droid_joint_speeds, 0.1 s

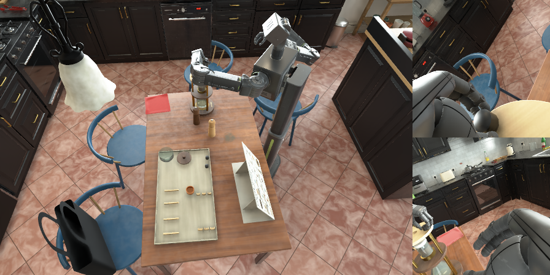R joints -49 43 67 130 120 -67 22, 301 -342 448, 8 86 -50, 100 -9 0, 27, tips 13 20 105, 18 59 106, 3 59 106, -11 60 102, -23 61 92. L joints 99 28 -109 89 116 -42 -29, 536 12 349, 0 2 -100, -21 98 2, 24, tips 12 -21 104, 19 -57 105, 5 -58 105, -9 -36 47, -18 -35 43. Torso joints 862. Base. Camera -268 1220 1516, 32 -49 -81, -84 -55 0

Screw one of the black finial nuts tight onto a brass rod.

[0.00, 0.00, 0.00, 0.01, -0.01, 0.01, 0.01, 0.66, 0.000, 0.000, 0.000, 0.000, 0.000, 0.000, 0.000, 0.000, 0.000, 0.000, 0.000, 0.000, 0.000, 0.000, 0.000, 0.77, -0.37, -0.95, 0.49, -1.50, 0.61, 3.13, 0.66, 0.000, 0.000, 0.000, 0.000, 0.000, 0.000, 0.000, 0.000, 0.000, 0.000, 0.000, 0.000, 0.000, 0.000, 0.000, 0.000, 0.000, 0.000, 0.00]
